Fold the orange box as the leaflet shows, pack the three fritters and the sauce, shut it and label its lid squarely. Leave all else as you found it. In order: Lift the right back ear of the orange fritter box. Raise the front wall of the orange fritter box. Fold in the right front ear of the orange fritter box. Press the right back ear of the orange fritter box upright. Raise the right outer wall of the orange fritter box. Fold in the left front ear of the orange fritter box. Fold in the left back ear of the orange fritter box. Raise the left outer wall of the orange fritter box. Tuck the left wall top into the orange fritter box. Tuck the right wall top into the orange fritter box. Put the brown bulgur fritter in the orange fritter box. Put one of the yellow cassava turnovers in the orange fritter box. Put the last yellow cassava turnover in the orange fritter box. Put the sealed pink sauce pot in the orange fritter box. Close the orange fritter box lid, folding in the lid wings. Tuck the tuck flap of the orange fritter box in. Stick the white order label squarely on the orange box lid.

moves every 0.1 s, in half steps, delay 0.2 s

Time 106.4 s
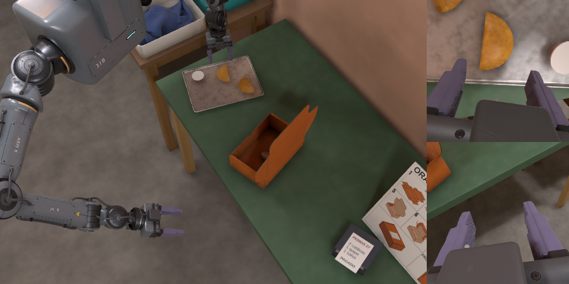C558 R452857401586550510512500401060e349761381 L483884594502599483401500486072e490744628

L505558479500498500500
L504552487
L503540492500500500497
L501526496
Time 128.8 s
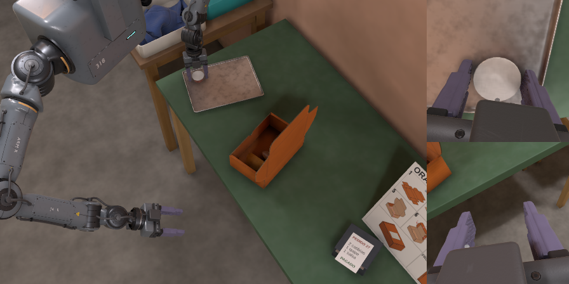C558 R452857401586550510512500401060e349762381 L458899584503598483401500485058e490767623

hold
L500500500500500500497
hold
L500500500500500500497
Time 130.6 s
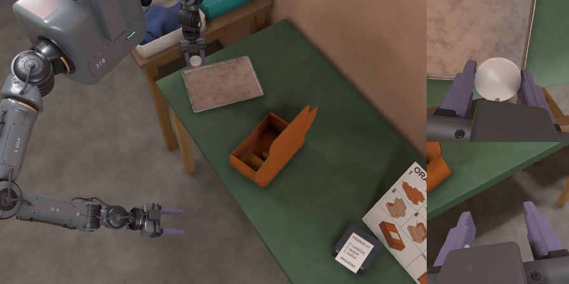C558 R452857401586550510512500401060e349762381 L458875584503598483401500485051e488745629

L542500470498490502500
L584498441497480505500
L603496431497478507500
L601496433497478507500
L597496431497478507500
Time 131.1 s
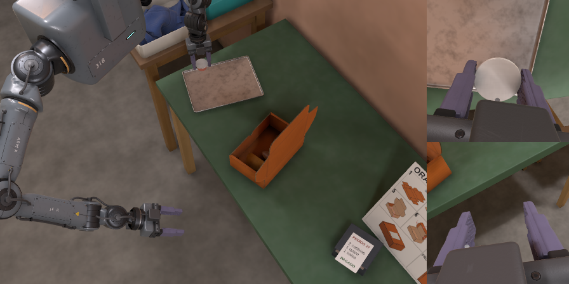C558 R452857401586550510512500401060e349762381 L470875575502598481403497475051e490744628

L597498431497476507500
L599498431497476507500
L597496431497478507500
L597496431497478507500
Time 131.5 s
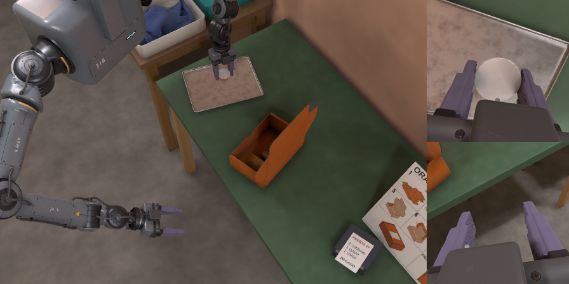C558 R452857401586550510512500401060e349762381 L492874560501598479409492459051e494750624

L599498431497478507500
L597498431497478507500e536538452
L597496431497476507500
L599496433497476505500
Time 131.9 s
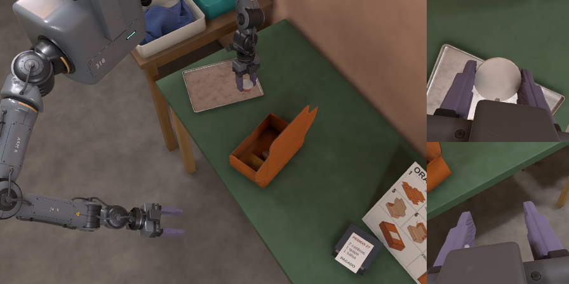C558 R452857401586550510512500401060e349762381 L511874547500597477417487446051e498757618

L595496432497478505500
L575496429499480504500
L550498424499482504500
L504498419498488502500
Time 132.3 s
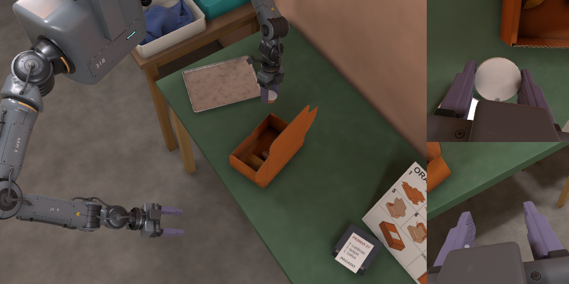C558 R452857401586550510512500401060e349762381 L535873530500597474430481431051e507767602

L463498414e515520453
L436498410
L430500409
L438516422504500497500
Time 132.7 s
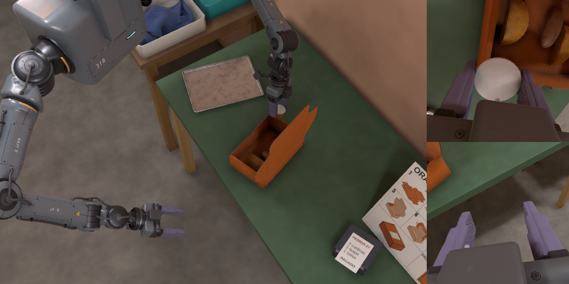C558 R452857401586550510512500401060e349762381 L533872511500596473436479426051e511773591

L451538440509500493500
L473570468518500483500
L490594489525500478500
L498586498518500483500e487538441
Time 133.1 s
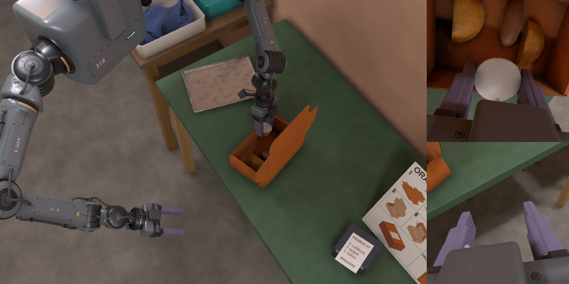C558 R452857401586550510512500401060e349762381 L521878495504598478435486425051e511782577

L500566502
L505544505
L501528504
L500516498
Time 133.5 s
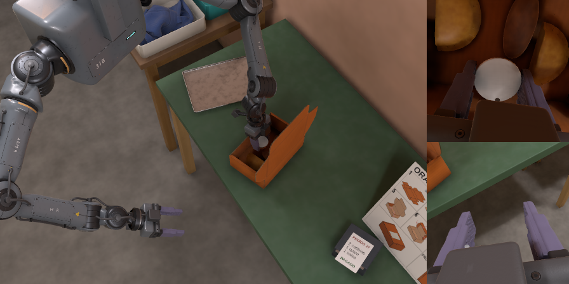C558 R452857401586550510512500401060e349762381 L521894495514598488434500425051e509788568

L500510498500500500510
hold
hold
hold
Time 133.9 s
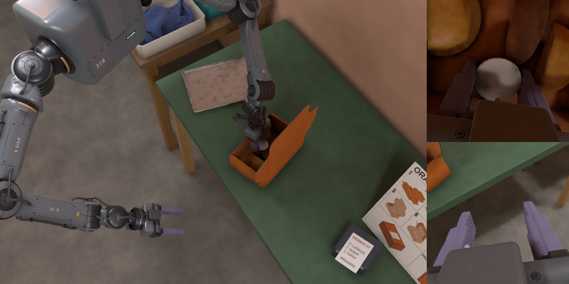C558 R452857401586550510512500401060e349762381 L521899495513598489434500425051e507790567

hold
hold
L500456500498500502460
L500412500495500505460
L502402498484500514460e520452556
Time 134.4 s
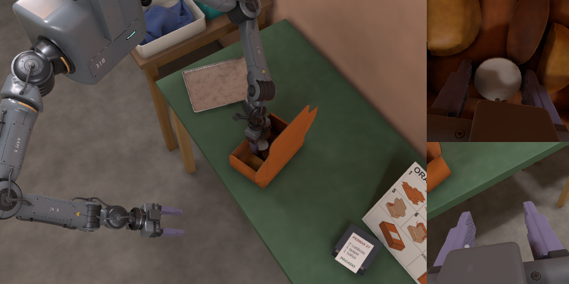C558 R452857401586550510512500401060e349762381 L520898495513598489434500425061e508788569

L500414498475504524500e515452562
L507438505482524515460
L518464514492546501469
L525484517499556494500
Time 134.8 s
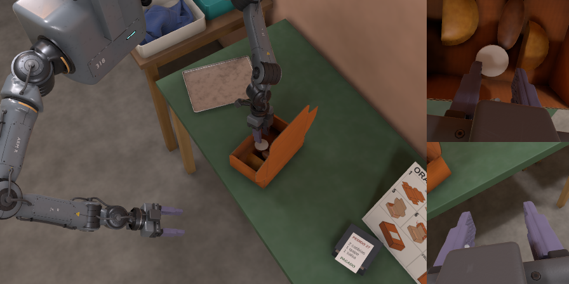C558 R452857401586550510512500401060e349762381 L521880495503597477434485426031e511781578

L527496520503558490500
L530502524502560488500
R507500503 L530502524502560488500
R540500514e520518501 L530502524503558490500
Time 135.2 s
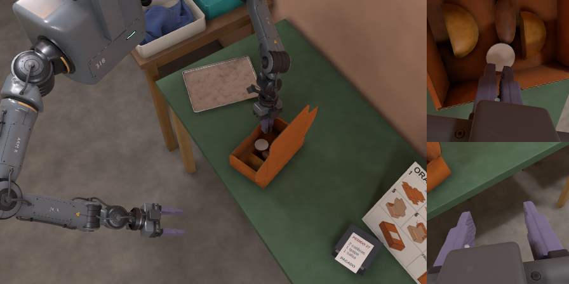C558 R452857401586550510512500401060e349762381 L526875498497597475411486457001e513776581

R579500527500498500500 L531500522503558490500e511480490
R596500535 L534500525502560488500e511478492
R598498534500498500500 L532500524502560488500
R594500535 L528502524502558488500
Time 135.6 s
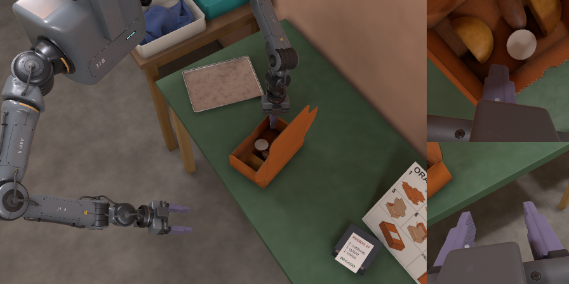C558 R460857404586550511512500401060e354765381 L532876504495598479400495501000e515772580

R592500535500498502500 L529504522502558488500
R594500535 L529510522503556490500
R596500533e582516520 L525516519503550490500
R592500533e582514524 L516528512501530494500
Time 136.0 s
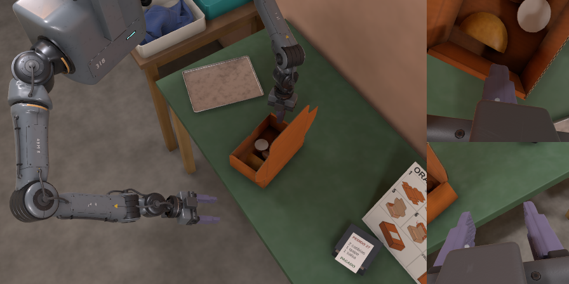C558 R485857413586550512514500401060e376771383 L540876510495598483413504550000e517768578

R592500537500498500500e579516529 L507536507
R585500544e571516532 L500528502500502500500
R574500554e566516535 L500516500
R554500553e551514531 L500510500
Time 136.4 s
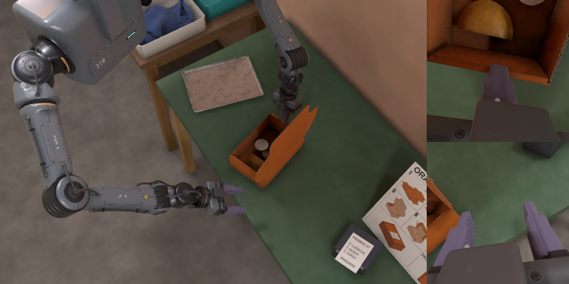C558 R503857420586550513515500401060e390774388 L543882512496599485425507565000e517770575

R531502546500498502500 L500510500
R496500541500496502500
R472498546500492500500
R473500552500484500500 L498510500
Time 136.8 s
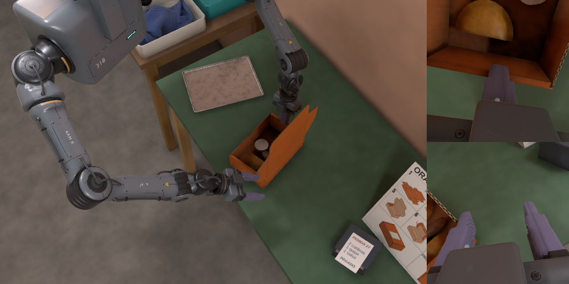C558 R516857431585551514516501401060e401777394 L543883512495599485425507566000e517771574

R488500554502474500500
R501498550502468498500e523488505
R510500543500464498500
R518498540500464500500
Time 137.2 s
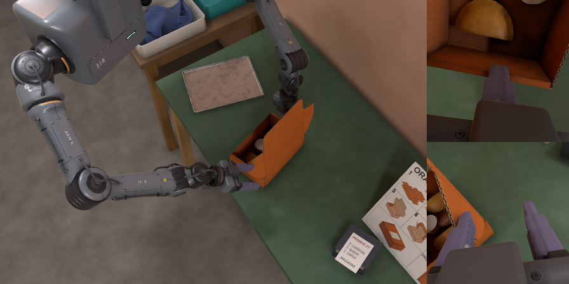C558 R511857441583551524527501404060e400777394 L543883512496599485425507566000e517771574

R522500539502464500500
R528500538502464500500
R531500536500464500500
R532498528500468500500
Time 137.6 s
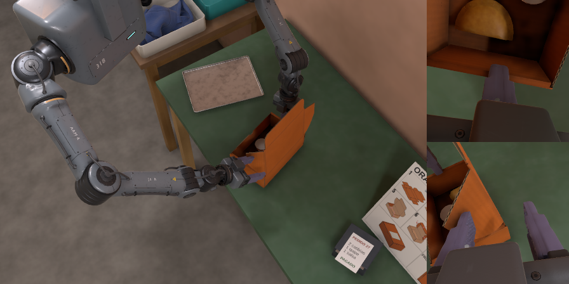C558 R515857450574550545552501415060e408775397 L543883512496599485425507566000e517771575

R527500520500476500500
R522500515500482500500
R518500512498484500460
R512498512498484498460
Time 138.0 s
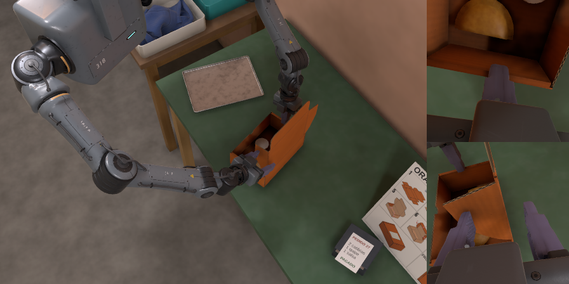C558 R522857457560550563572501430060e420775407 L543883512496599485425507566000e517771575

R508498513497486496460
R505500507498492498500
R506500499500498500460
R503500495500500500490
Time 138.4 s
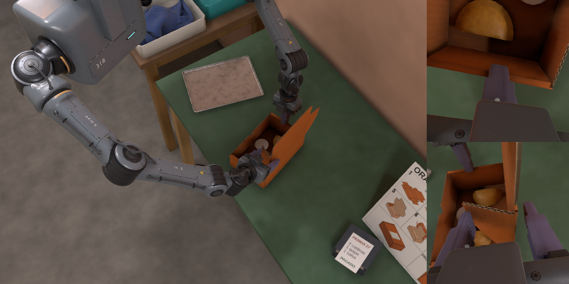C558 R524857459553550568579500439053e423775411 L543883512496599485425507566000e517771575

R504502497500500500490
R502500498500500500490
R500500498500500500493
R502500498500500500486
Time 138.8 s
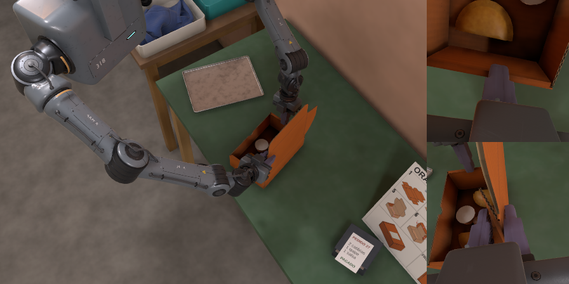C558 R525857459552550569580499440014e424775412 L543883512495599485425507566000e517771575

hold
hold
hold
R498502500500500500497
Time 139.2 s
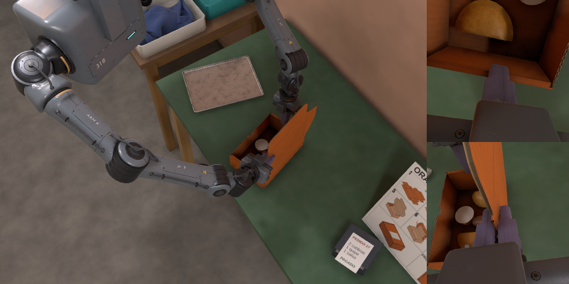C558 R526857459553550569580499440007e425775413 L543883512495599485425507566000e517771575

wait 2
L509474505492484503500
L524438513485468508500
L546426526481462511500
L561436530479462511500
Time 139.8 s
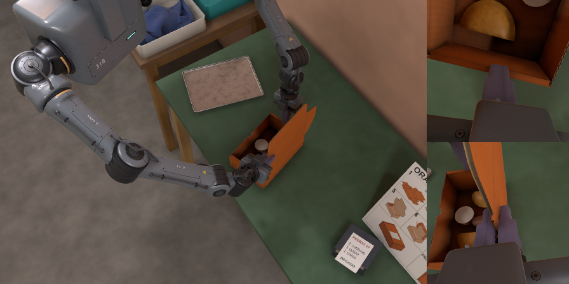C558 R526857459553550569580499439007e424775413 L546877513495598479417508556000e516768581

L570446524479464511500
L577450513481464511500
L584454492481462511500
L583460472481464511500e513496464
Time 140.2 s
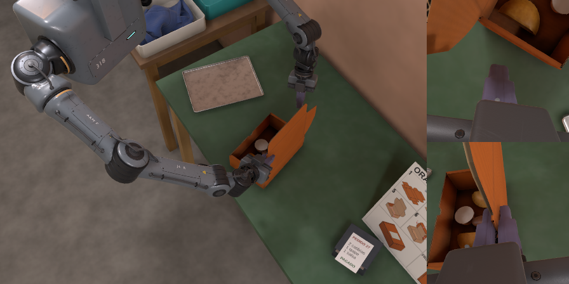C558 R526857459553550569580499439007e424775412 L561864518495593463405507529000e515764588

L565468458483468511500
L543474451487474508500
L508486456492486503500
L481494466
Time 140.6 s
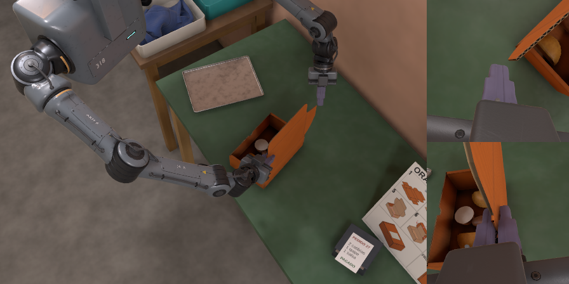C558 R526857459553550569580499439007e424775413 L575856510498587451400501504000e518764580

L458500500
L443502528500500500500
L440502531
L439502515
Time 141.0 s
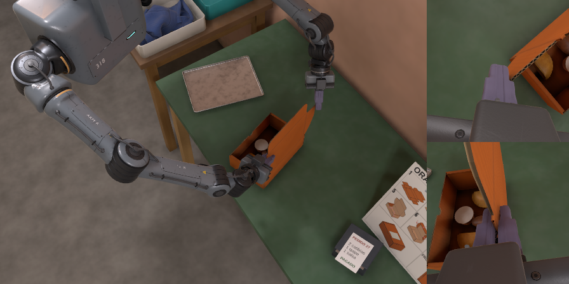C558 R526857459553550569580499440007e424775413 L569855508500587450400501502000e517765584

L445502498
L452502489
L459502480
L464502475
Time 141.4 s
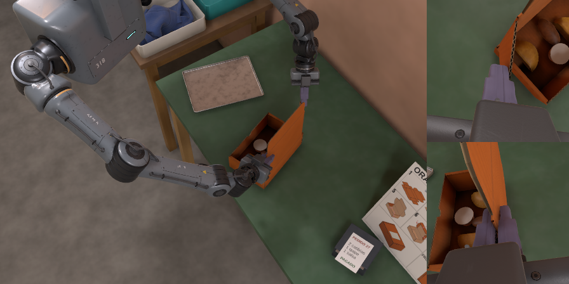C558 R525857459552550569580500440007e425775413 L556856511500587450400501502000e512763597

L472500472
R500502500498502498500 L476502473
R495502505493502493500 L480506487493500495500
R487502510488502488500 L484510504488500488500
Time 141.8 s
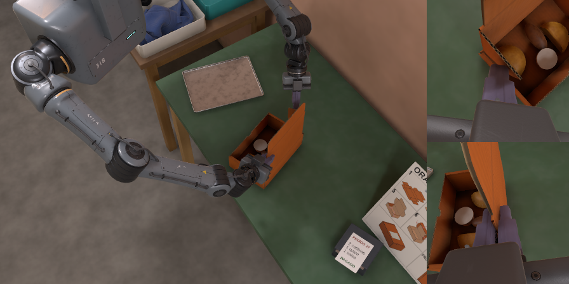C558 R525857459552550569580499440007e424775413 L550856505500586450400501502000e512764596

R486504512486502484500 L484512514486500486500
R486504512486500484500e494490485 L484514514486500484500
R488504512486500484500 L480520517481502479500
R488506512486502484500 L477524520478502475500
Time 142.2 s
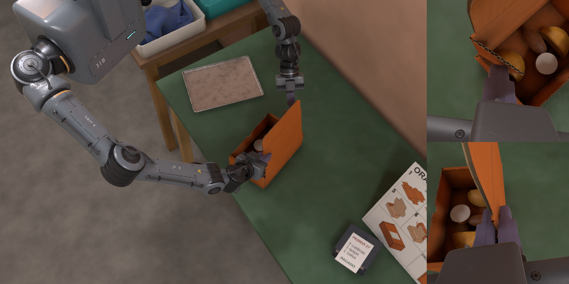C558 R523857461557550565579487440007e422774409 L547858507508582443401510501000e508764602

R486506514486502484500 L482516515486500484500
R488508514488502484500 L491508507
R488508514488500484500 L491512507
R486512514486500486500e485516494 L482522517
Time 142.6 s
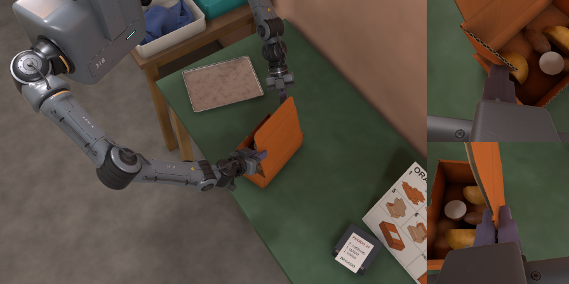C558 R519858464563550559577471443007e420772406 L543861510518573434403524500000e503764609

R486512514486500484500 L484520514
R488512512486500484500 L493512505
R488514512488500484500 L493516507
R488516512488500484500e486524504 L486526512e500504498
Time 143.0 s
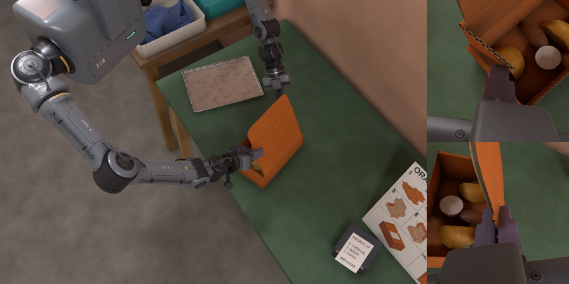C558 R517859466569548554572456446007e418775405 L540865513518573434403523500000e502765610

R486516512486500486500e482528503 L485522510
R487516510486500484500 L497506507500498502500
R486520512483500480500 L510496517506492515500
R484524514481500479500 L518486530512488529500
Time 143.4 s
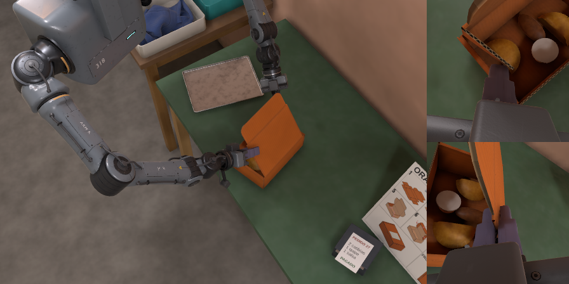C558 R514862469575544549566443451007e415779405 L538869514518573434403523500000e502766610

R486524514481500481500 L517460520515484532500
R489520510484500484500 L508436499515484534500
R494512503491500491500 L500422484515484536500
L495416479515484536500
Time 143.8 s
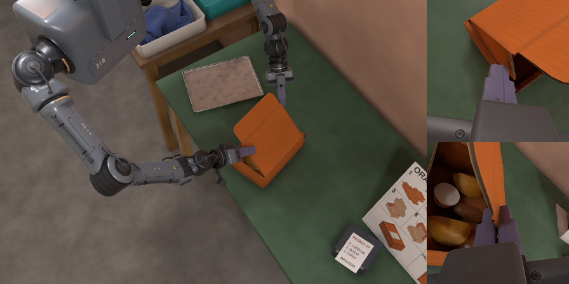C558 R510866472582538543555426461007e412786408 L541861518506582443401501490000e504761610

L484424472517484536500
R500504498 L469442464517484536500
L451466453515484536500
L437484444515484536500e528512445
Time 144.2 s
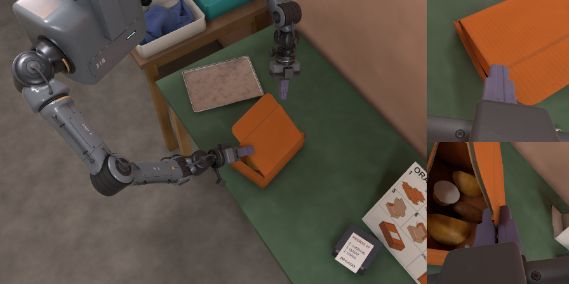C558 R510866472582537543554425462007e412786409 L539846513492587452405479478000e507758607

L429496440517484534500
L424498438517484534500
L422500439515484534500
L429500440513484534500
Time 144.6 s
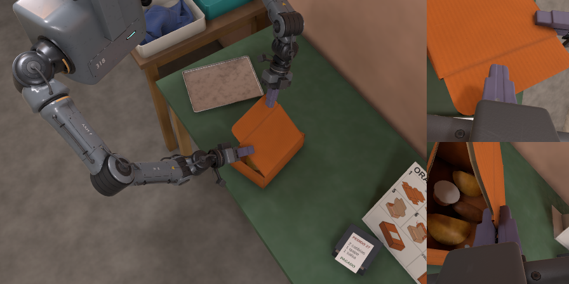C558 R510866472582537543554425462007e412787409 L522843499472588461419457460000e514763592

L442500450512488529500
L459500466509492519500
L477500483503496510500
L493500495501498504500
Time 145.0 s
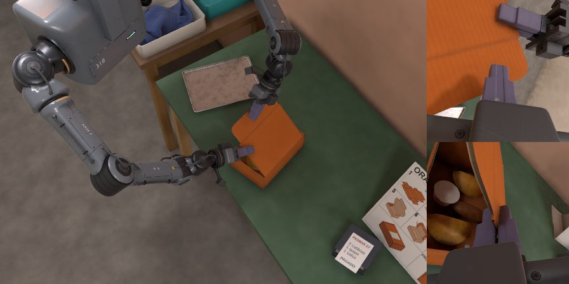C558 R510866472582537543554425462007e412787409 L510843489459584466433446449000e516767582

L500500500
hold
L498504502
L490518512
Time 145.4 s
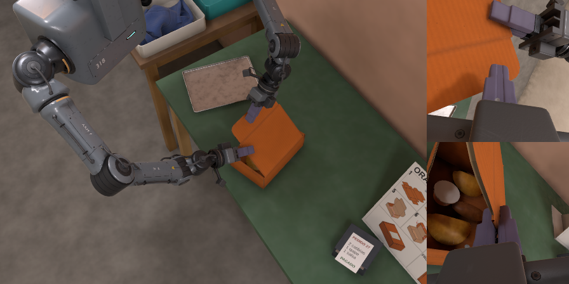C558 R510866472582537543554425462007e412787409 L508843488457583466435445448000e516768580

L479536521500500498500
L473542524495498493500
L475540522488496488500
R500502498498500498500 L479548519488494486500
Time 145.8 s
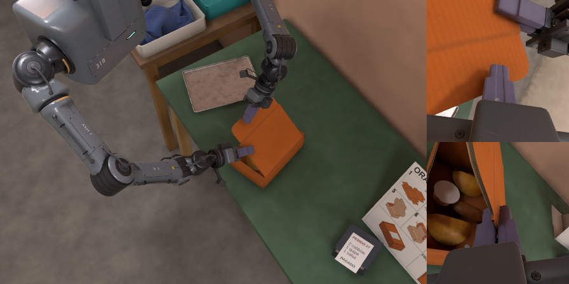C558 R510867472582538543554425462007e412787409 L505849491459584464434445448000e514771585

R502502498497500496500 L482556517488494486500
L491552509488494486500
L497546505490494485500
R502496498498500498500 L502546502490494485500e486510516
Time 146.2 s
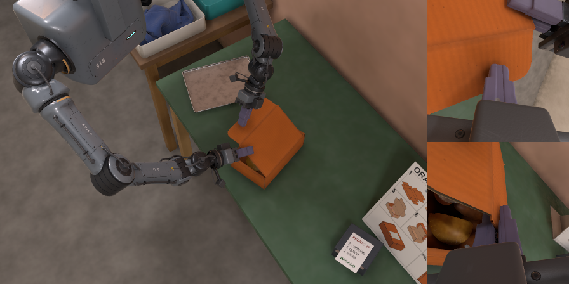C558 R510868473583536543552423463007e412788409 L502858493469583454431447451000e510773592

R500500500495500497500 L504550499488494488500e488512512
R499502504493500495500e490514503 L508552499490494487500
R497504505493500493500 L510552497492496489500
R496504503493500493500 L513550492495496493500
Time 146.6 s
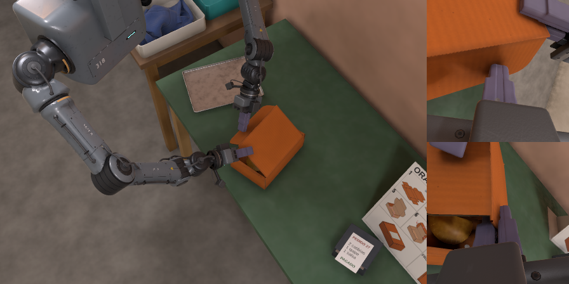C558 R509869473584535541549419467007e411790411 L503868492481580444427450453000e506776597

R495506505493500491500e487520510 L516542488
R493512507490500487500 L511532492500498498500
R489518510486500484500 L502524500
R490520512483500482500 L497520505502500498500
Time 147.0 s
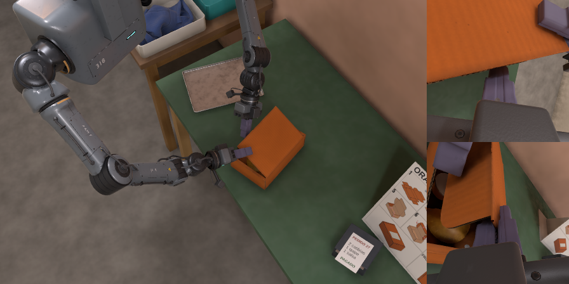C558 R508871473587530538542413473007e408795414 L505876491485579441426451454000e505780595

R491520509486498484500 L493510507
R493516509493498491500 L484482514504500501500
L479454521508502503500
L494440515510502503500
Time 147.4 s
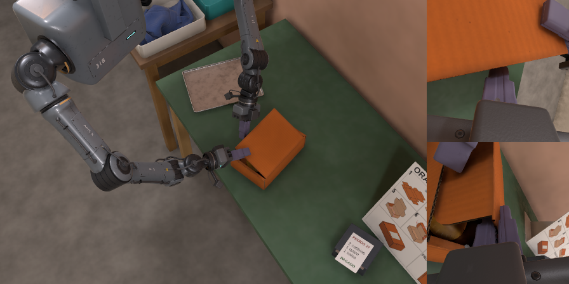C558 R507874475591524535532407481007e407801419 L502878494485581443426452453000e504780596

L516442500511502505500
L544458494511502506500
L564478495511502506500
L570492496511504505500
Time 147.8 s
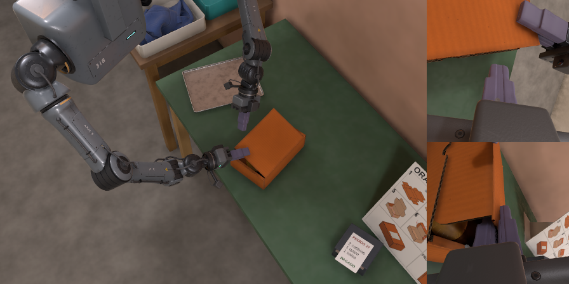C558 R507874475591523535531407481007e407801420 L505866495481584450427454450000e507775596

R498504502500498500513 L564502497511504505500
L540518496508502503500
R498504500 L516530498506500501500
R496504501 L500524502504500501500
